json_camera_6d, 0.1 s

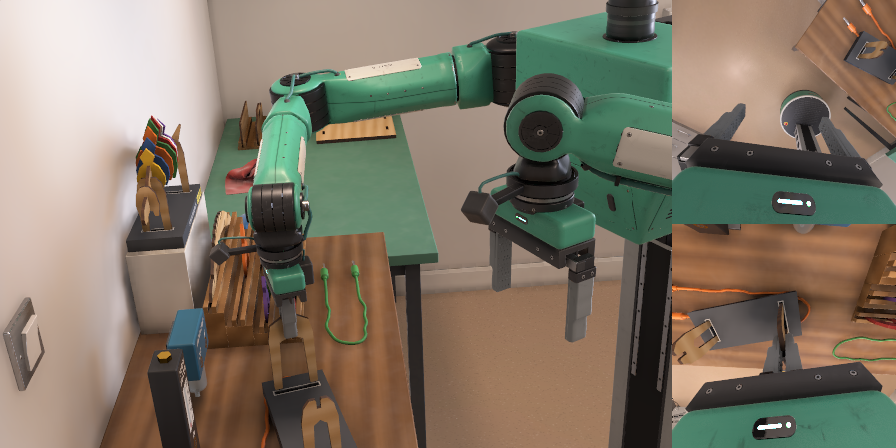R -74 163 1329, 7 90 43, -26 -40 88, 6. L 215 84 903, 7 90 44, -46 -36 81, 110. Camera 852, -7 -90 -43
{"right": {"position": [-0.074, 0.163, 1.329], "rotation": [-0.964, 0.176, -0.201, -0.257, -0.399, 0.880], "gripper": 0.006}, "left": {"position": [0.215, 0.084, 0.903], "rotation": [-0.883, 0.258, -0.393, -0.465, -0.359, 0.809], "gripper": 0.110}}

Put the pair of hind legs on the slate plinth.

{"right": {"position": [-0.073, 0.174, 1.334], "rotation": [-0.961, 0.180, -0.209, -0.266, -0.398, 0.878], "gripper": 0.000}, "left": {"position": [0.215, 0.084, 0.903], "rotation": [-0.883, 0.258, -0.393, -0.465, -0.359, 0.809], "gripper": 0.110}}
